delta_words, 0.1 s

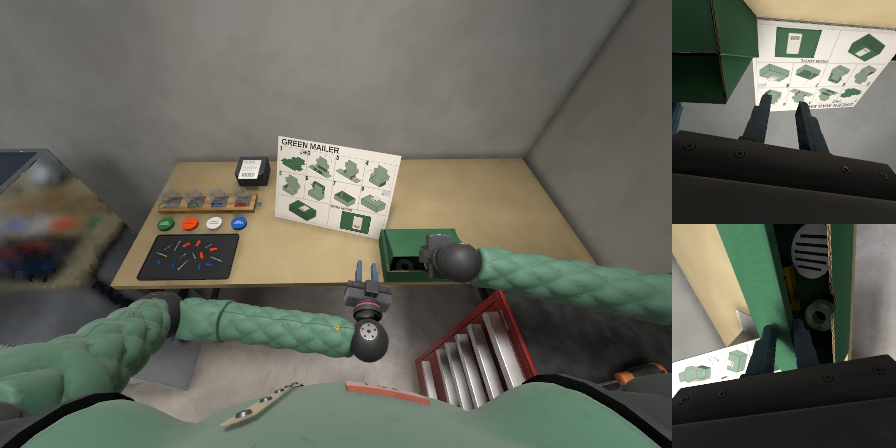R 262 664 408, 0 79 61, 1 61 -79, 21. L 84 658 357, 6 19 98, -97 -21 10, 30. Base. Head -2 52. Camera 792, 0 79 61, 100 0 0

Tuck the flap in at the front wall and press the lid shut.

R right 1 down 13 near 9 tipnear 3 open 35 L left 52 up 7 away 35 tipnear 3 cw 4 tipleft 8 B500500500
